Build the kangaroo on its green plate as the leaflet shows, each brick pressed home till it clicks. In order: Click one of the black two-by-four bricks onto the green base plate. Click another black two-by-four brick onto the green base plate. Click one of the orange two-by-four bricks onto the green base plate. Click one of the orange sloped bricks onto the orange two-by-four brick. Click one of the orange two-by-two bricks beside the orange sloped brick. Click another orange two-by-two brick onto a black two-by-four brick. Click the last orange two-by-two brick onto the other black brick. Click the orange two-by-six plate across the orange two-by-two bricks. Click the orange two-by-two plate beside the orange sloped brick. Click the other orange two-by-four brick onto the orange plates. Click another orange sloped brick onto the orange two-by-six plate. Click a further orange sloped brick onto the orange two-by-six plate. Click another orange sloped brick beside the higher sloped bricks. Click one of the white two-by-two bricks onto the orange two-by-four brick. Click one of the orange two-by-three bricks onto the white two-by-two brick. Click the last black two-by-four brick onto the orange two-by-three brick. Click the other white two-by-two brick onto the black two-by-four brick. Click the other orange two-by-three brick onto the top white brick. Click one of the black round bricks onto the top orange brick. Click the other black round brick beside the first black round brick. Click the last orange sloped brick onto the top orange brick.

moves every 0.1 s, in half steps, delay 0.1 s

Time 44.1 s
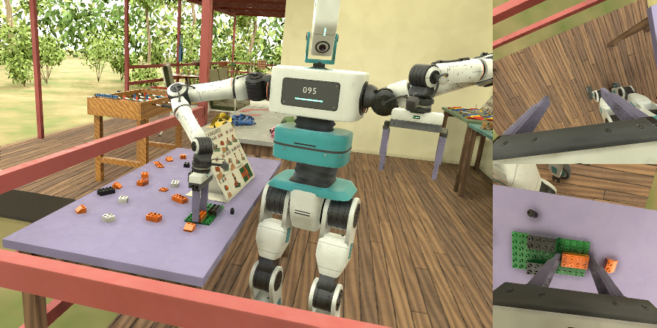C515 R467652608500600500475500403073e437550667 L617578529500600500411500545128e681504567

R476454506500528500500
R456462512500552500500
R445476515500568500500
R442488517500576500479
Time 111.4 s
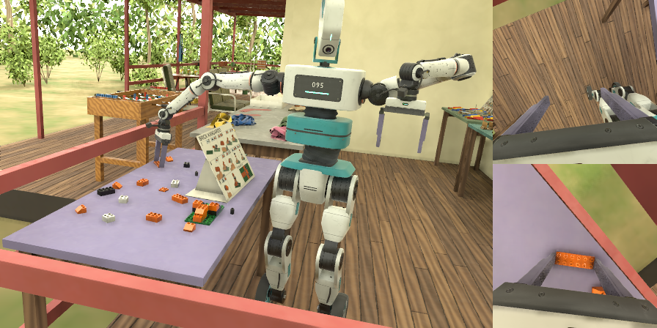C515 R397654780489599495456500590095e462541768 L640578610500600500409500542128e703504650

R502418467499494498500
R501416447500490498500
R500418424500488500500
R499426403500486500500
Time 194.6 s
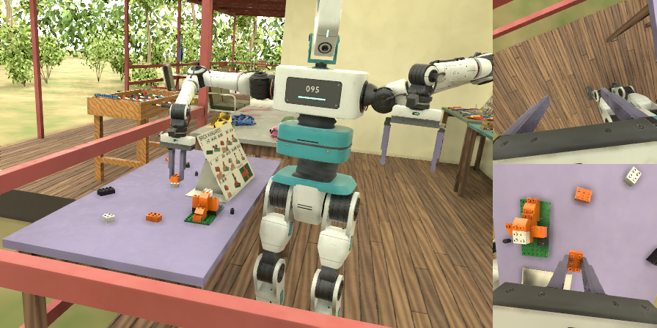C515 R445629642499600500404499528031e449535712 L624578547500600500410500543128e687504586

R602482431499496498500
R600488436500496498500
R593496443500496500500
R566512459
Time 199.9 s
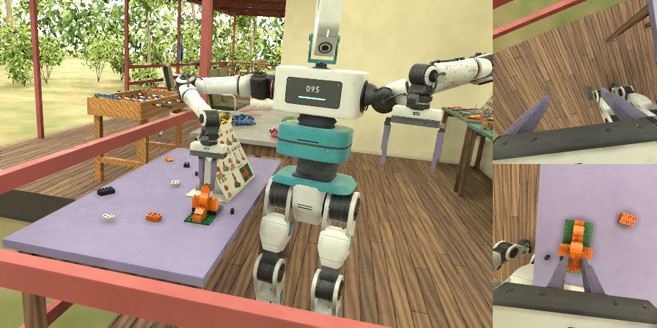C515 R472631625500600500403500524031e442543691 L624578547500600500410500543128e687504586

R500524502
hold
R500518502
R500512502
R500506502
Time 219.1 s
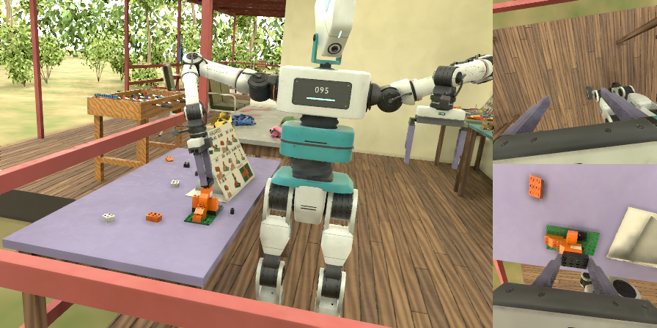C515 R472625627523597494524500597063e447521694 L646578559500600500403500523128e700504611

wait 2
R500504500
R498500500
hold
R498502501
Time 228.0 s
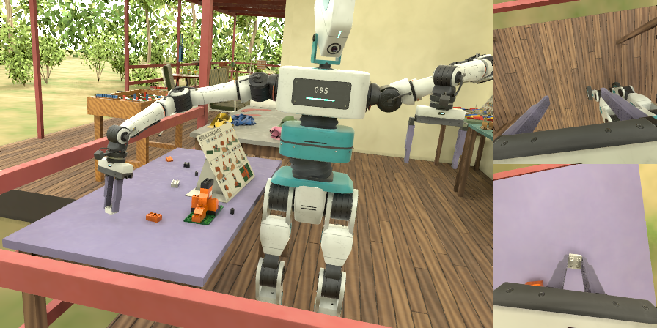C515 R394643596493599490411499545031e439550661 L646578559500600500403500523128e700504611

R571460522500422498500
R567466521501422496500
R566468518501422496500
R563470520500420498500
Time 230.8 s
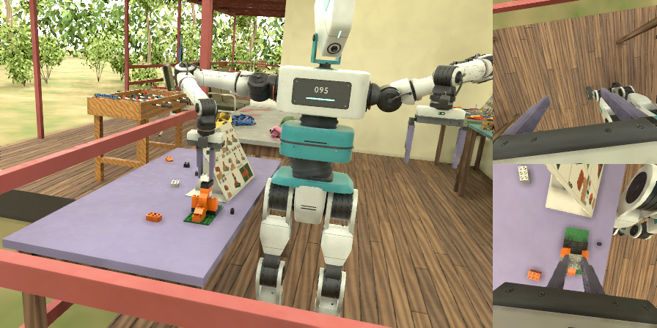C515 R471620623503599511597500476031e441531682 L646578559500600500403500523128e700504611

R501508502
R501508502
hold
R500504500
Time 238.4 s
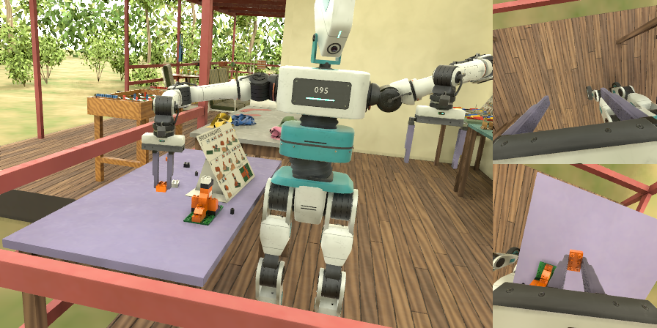C515 R439614575500600500401500510031e440549651 L646578559500600500403500523128e700504611

R508482483500516500500
hold
hold
hold
hold
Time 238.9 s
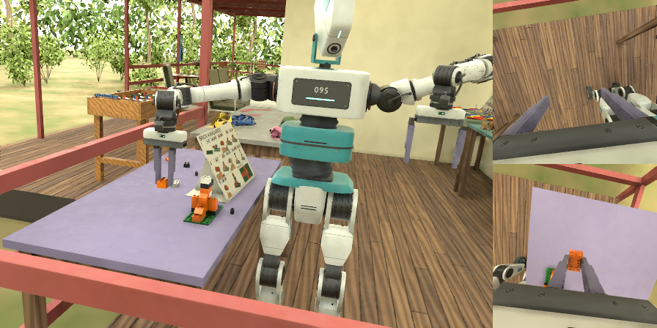C515 R441611572500600500402500520031e441549647 L646578559500600500403500523128e700504611

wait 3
B497500500
B490500500
R502500500 B479500499
R501498502 B467500499
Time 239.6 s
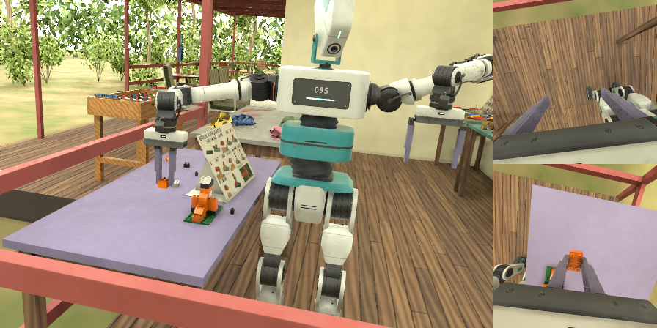C515 R441612574500600500402500520031e441549649 L647578561500600500403500523128e700504613

B457500498
B449500498
B442500498
B437500498
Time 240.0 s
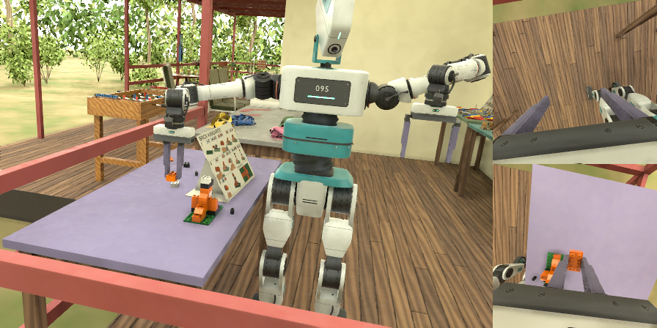C515 R446611598500600500402500521031e447549673 L652578583500600500403500524128e706504635

B435500497
B435500497
B436500498
B438500498
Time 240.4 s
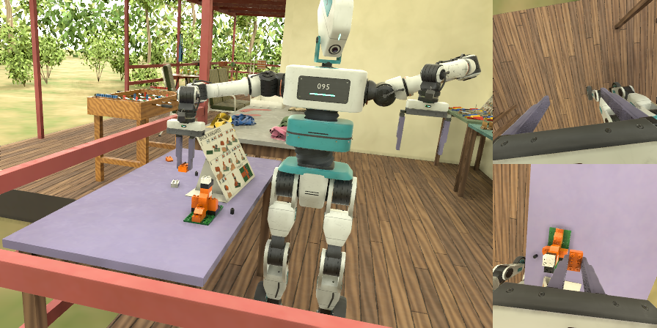C515 R452611627500600500402500522031e453549702 L658578611500600500403500525128e712504662

B443501498
B451501498
B460500498
B469500499
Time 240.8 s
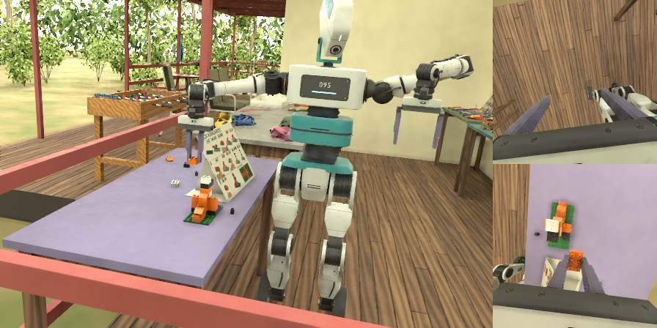C515 R458611649500600500403500522031e459549724 L663578632500600500403500525128e718504683

B479500499
B491500500
hold
hold
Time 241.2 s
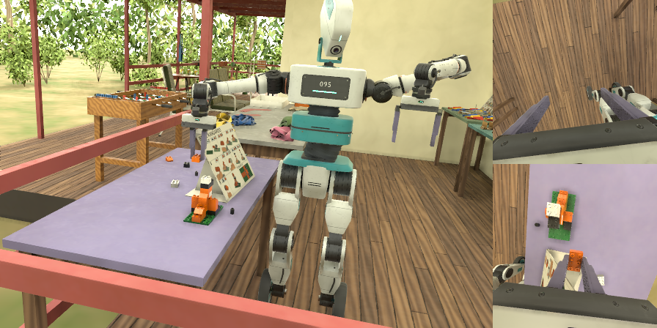C515 R459611655500600500403500522031e460549730 L664578637500600500403500525128e719504688

hold
hold
hold
hold
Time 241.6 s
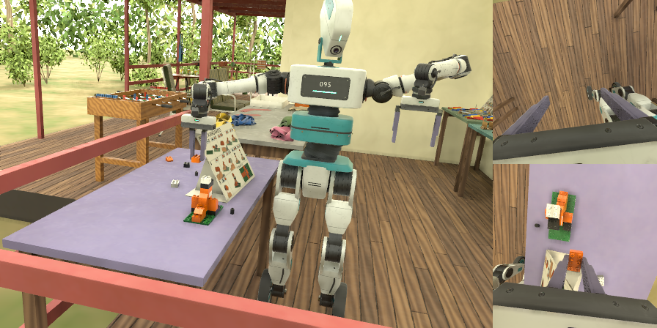C515 R459611654500600500403500522031e460549729 L664578637500600500403500525128e719504688

R509498480
R519494455
R531492425
R538492404500502502500
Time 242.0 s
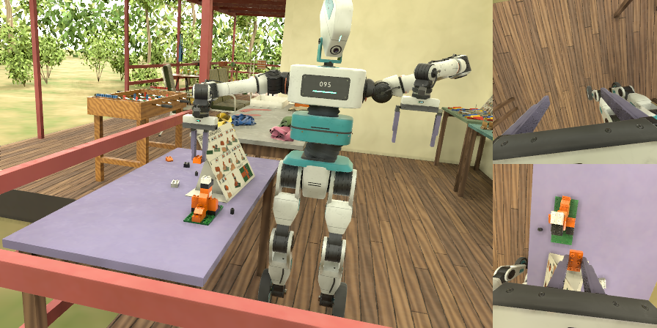C515 R462610648500600500403500523031e462550725 L664578637500600500403500525128e719504688

R542500397
R539510402
R527524434
R512534468
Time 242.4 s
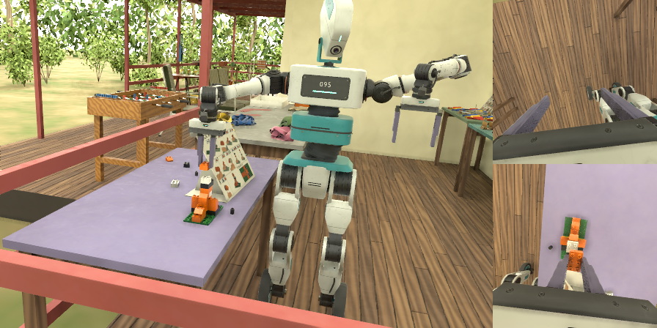C515 R471612626500600501403500523031e473552700 L664578637500600500403500525128e719504688

R502524490
R499508498498502500500
hold
hold
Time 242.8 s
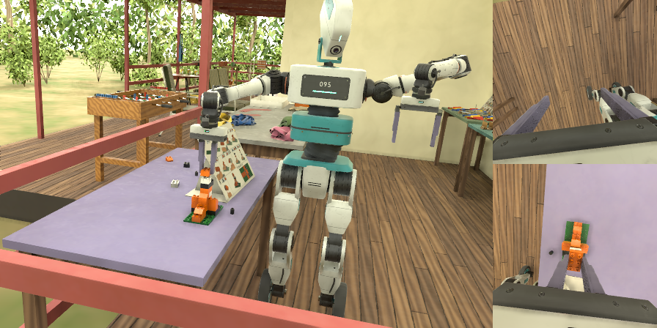C515 R471615625500600500403500524031e473553700 L664578637500600500403500525128e719504688

R501504502502498500500
R501508502
R501508502
hold
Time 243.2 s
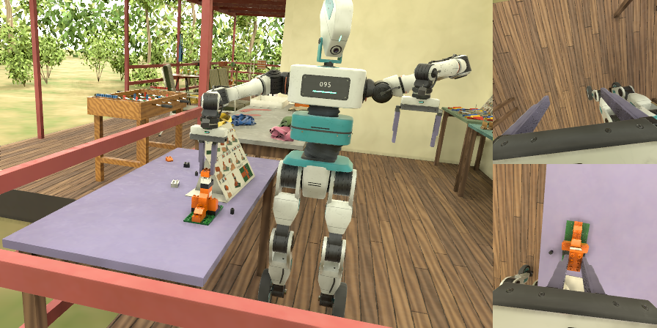C515 R471616625500600501403500523031e474554700 L664578637500600500403500525128e719504688

R500504500
R500506500
R500510500
R500516500
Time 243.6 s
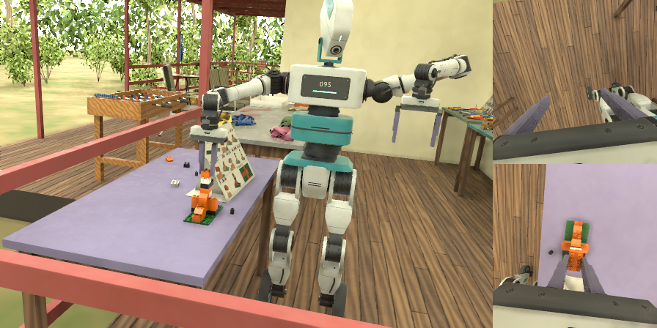C515 R471617625500600500403500523031e474554700 L664578637500600500403500525128e719504688

R500520500
R500524500
hold
R500514500
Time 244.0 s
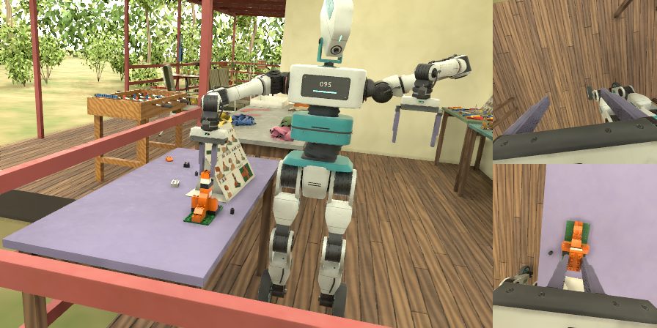C515 R471618625500600500403500523031e474554700 L664578637500600500403500525128e719504688

R500510500
R500504500
hold
R500502500
hold
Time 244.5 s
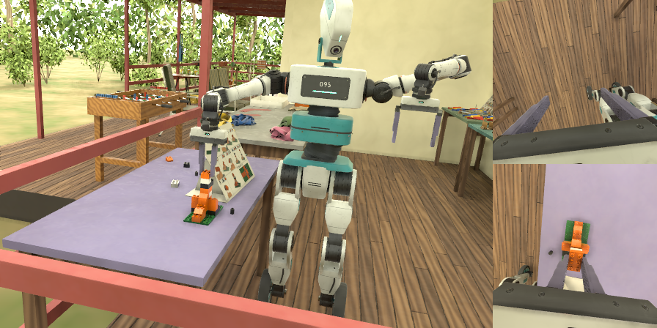C515 R471618625500600500403500523031e474554700 L664578637500600500403500525128e719504688

hold
R500502500500500500514
R500502500500500500509
hold
R500502500
R500490500
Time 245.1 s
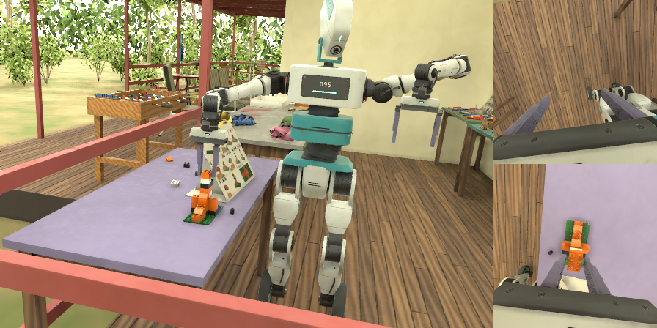C515 R471618625500600500403500523040e474554700 L664578637500600500403500525128e719504688

R500474500
R500454500
R500438500
R500446500
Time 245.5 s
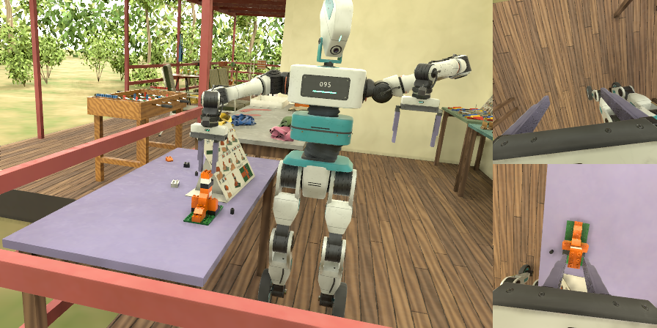C515 R471613625500600500403500523040e473552700 L664578637500600500403500525128e719504688

R500474500
R500494500
hold
hold
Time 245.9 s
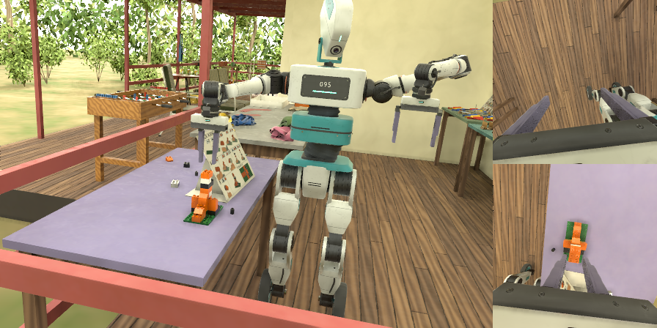C515 R471606625500600500403500523040e473549699 L664578637500600500403500525128e719504688

hold
hold
Re496484501
Re491468502
Re491462502
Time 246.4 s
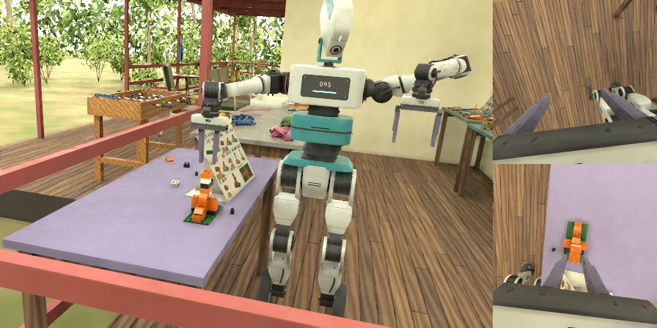C515 R471606625500600500403499523040e472548699 L664578637500600500403500525128e719504688

Re493466502
Re496468501
Re496464501
Re498462500 Le500506500
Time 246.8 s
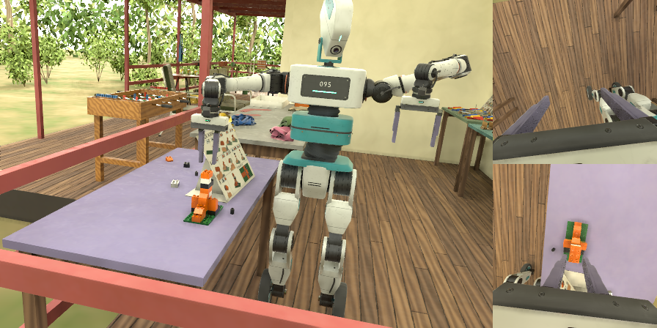C515 R471606625499600500403499523040e471538700 L664578637500600500403500525128e719504688

R500500500e500466498 Le500504498
Re502462499
Re503466495
Re505466495
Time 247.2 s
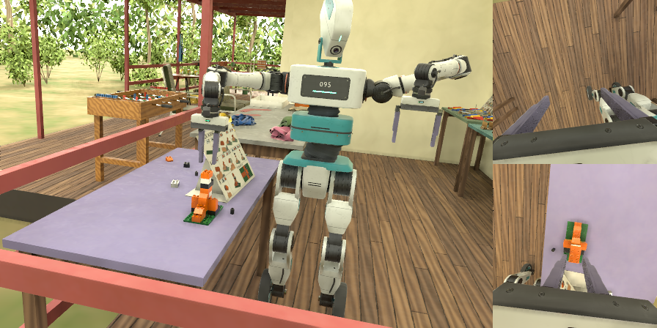C515 R471606625500600500403499523040e471531700 L664577637500600500403500525128e719504688

Re507464496
Re507470496
hold
hold
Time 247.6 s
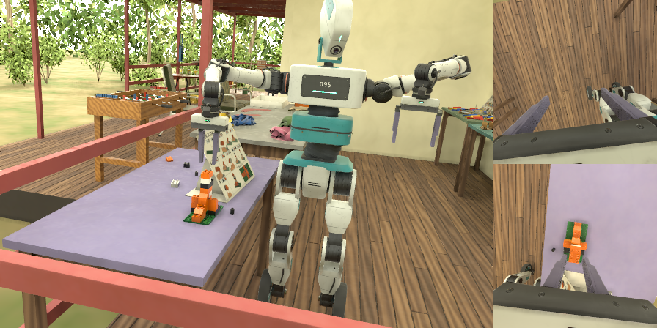C515 R471606625500600500403499523040e472525699 L664578637500600500403500525128e719504688

hold
R482504514500500500496
R460508527
R436514544
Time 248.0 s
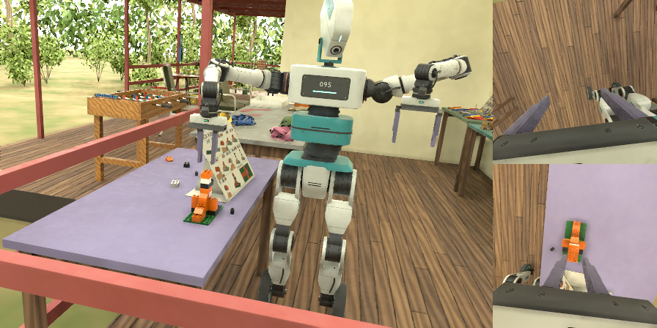C515 R469606627499600500403499523040e472525700 L664578637500600500403500525128e719504688

R418520556
R409522566
R408522572
R411524577
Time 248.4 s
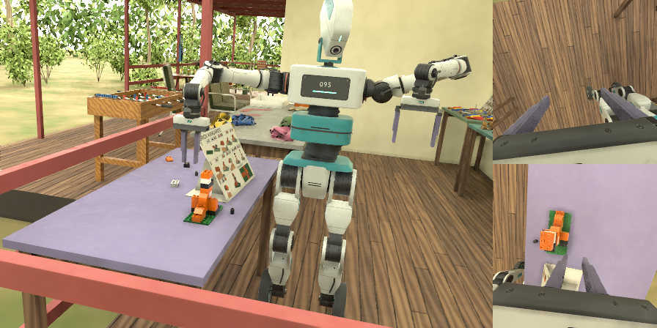C515 R451610640500600500403500523036e466528710 L664578637500600500403500525128e719504688

R416526582
R422528588
R430530592
R440530599e486508571
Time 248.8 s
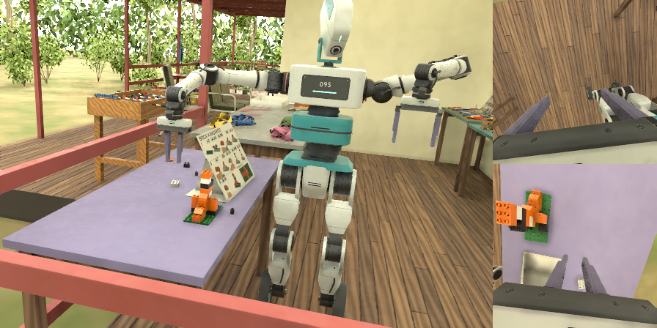C515 R433616658500600500403500523036e460531725 L664578637500600500403500525128e719504688

R451530605
R467532609
R480534613
R496534614500502498500
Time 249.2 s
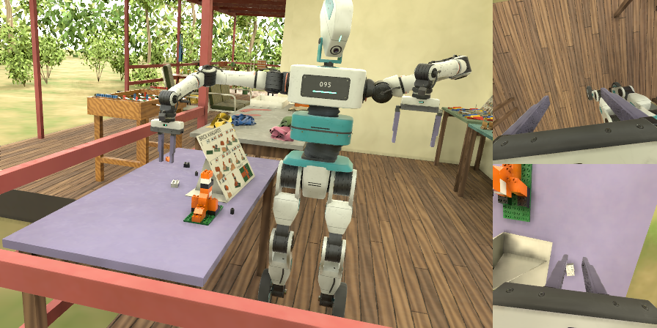C515 R423624685499600500403500523036e458535748 L664578637500600500403500525128e719504688

R511532614
R525532613
R536532612
R543532608e543522601
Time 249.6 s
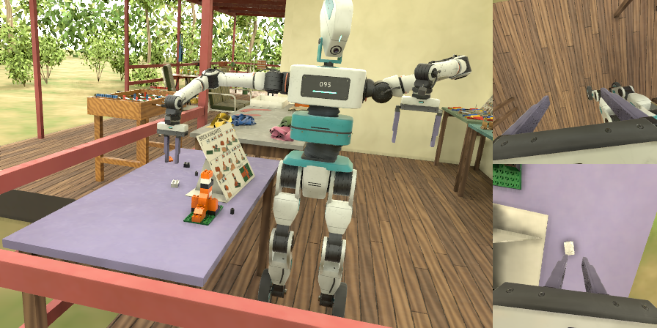C515 R427631706500600500403500524036e462539766 L664578637500600500403500525128e719504688

R551532603e550520597
R558532599e556516590
R562532598e561506585
R562532592e562500575
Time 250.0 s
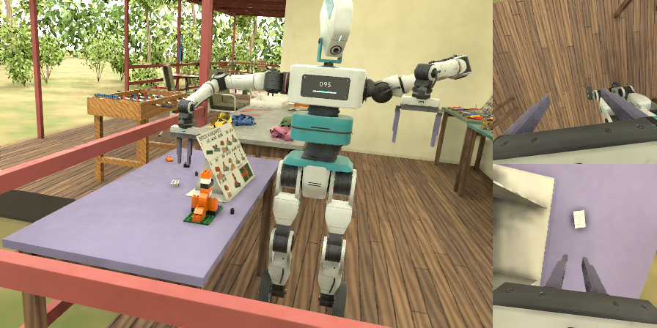C515 R439637729500600500403500524036e473543787 L664578637500600500403500525128e719504688

R558532582e557494562
R543532560e540498539
R526530535
R511518515
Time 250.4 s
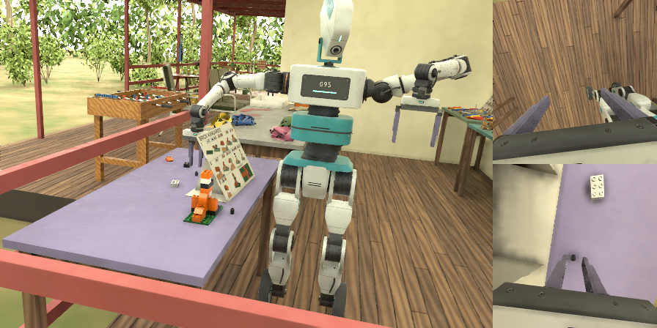C515 R450645745500600500403500524036e485543801 L664578637500600500403500525128e719504688

R503506503
hold
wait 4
R498498500
hold
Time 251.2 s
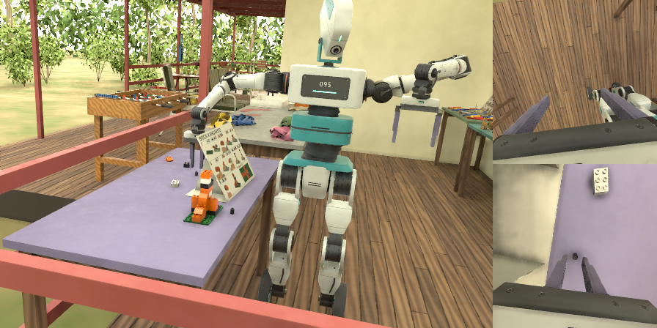C515 R450646745500600500403500524036e485543801 L664578637500600500403500525128e719504688

hold
hold
R500520500
R500540500
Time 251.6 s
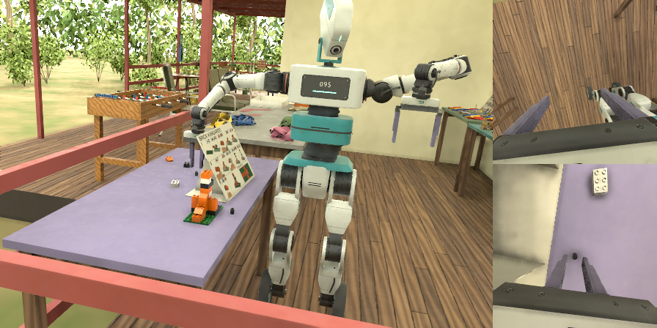C515 R450647745500600500403500524036e485543801 L664578637500600500403500525128e719504688

R498538500
R500526500e497514495
R500518500e499510498
R500512500
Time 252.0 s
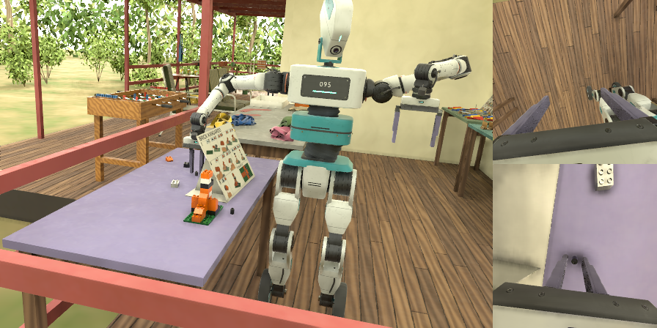C515 R450654745500600500403500524036e483545799 L664578637500600500403500525128e719504688

hold
hold
R500500500500500500465
hold
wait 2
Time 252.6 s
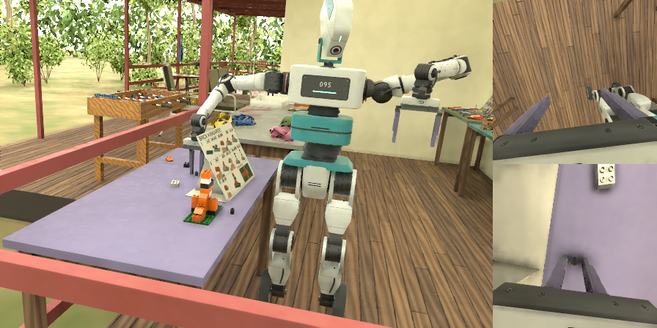C515 R450655745500600500403500524025e482545798 L664578637500600500403500525128e719504688

hold
hold
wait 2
R500478500
R498454493
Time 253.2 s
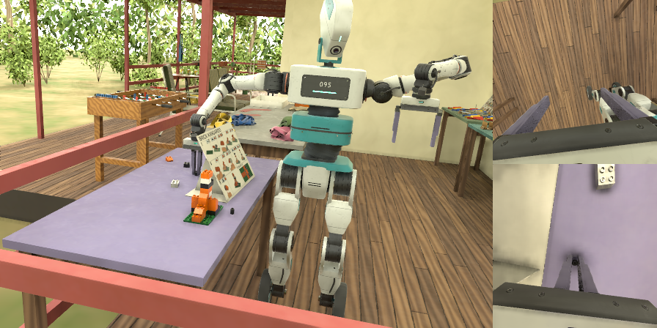C515 R450655745500600500403500524014e482545798 L664578637500600500403500525128e719504688

R485442468e495490497
R470438437e472498472
R460442412500500500500e453502449
R457448401e444500435
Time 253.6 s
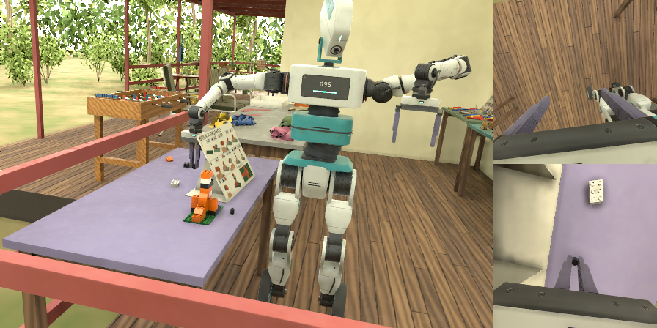C515 R446641736500600500403500524014e478543794 L664578637500600500403500525128e719504688

R458452395e441492423
R464454394e445490416
R469456391e451486414
R474456388e457478409
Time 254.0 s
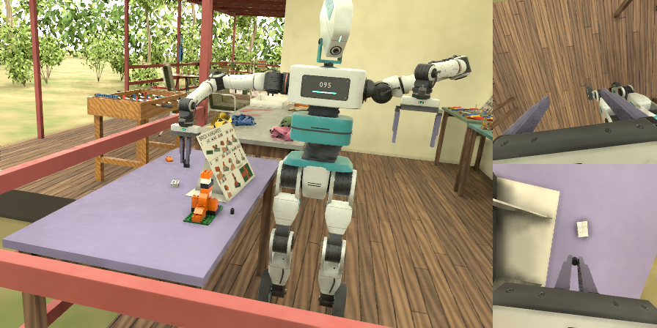C515 R437631713500600500403500524014e466541776 L664577637500600500403500525128e719504688

R482458388e464478404
R491458387
R499460386
R510462387
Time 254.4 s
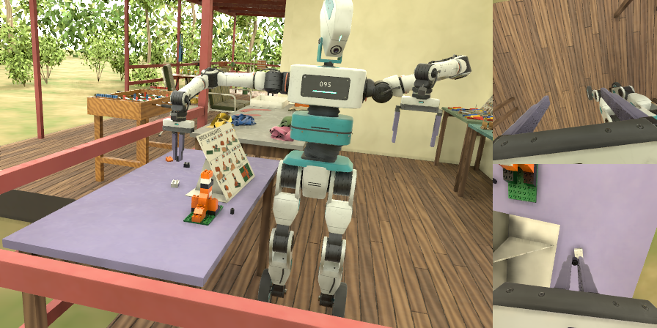C515 R434621688501600500403500524014e459536754 L664578637500600500403500525128e719504688

R520462387
R528464387e502474400
R538466390e509474399
R545466394e515478405
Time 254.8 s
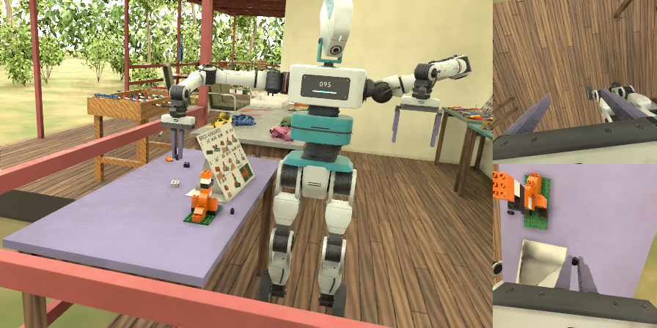C515 R438614667501600500403500524014e458532737 L664578637500600500403500525128e719504688

R554472398
R562474400
R568478401
R573484405
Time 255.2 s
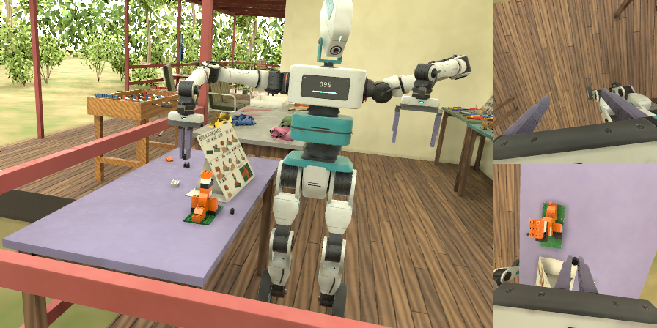C515 R451607641500600500403500524014e465528711 L664578637500600500403500525128e719504688

R574494411
R569504422
R546520448
R523530475
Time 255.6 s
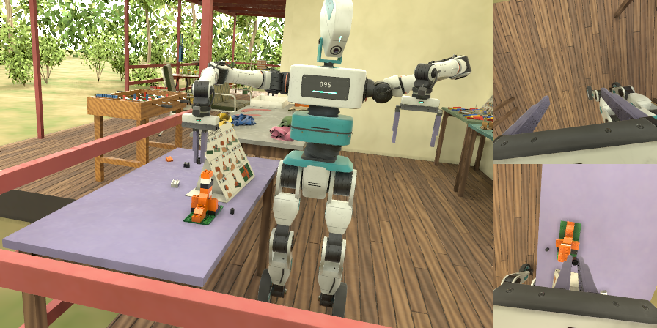C515 R465606624500600501403500524014e473528698 L664578637500600500403500525128e719504688

R506522491
hold
R500500500
hold
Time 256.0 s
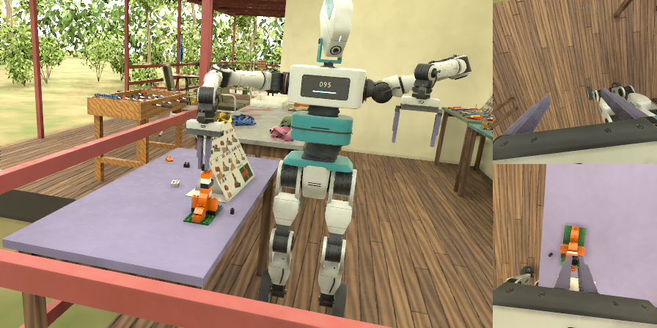C515 R468611621500600500403500524014e475530695 L664578637500600500403500525128e719504688

hold
R500504502
R501506502
R501506502
R500504500
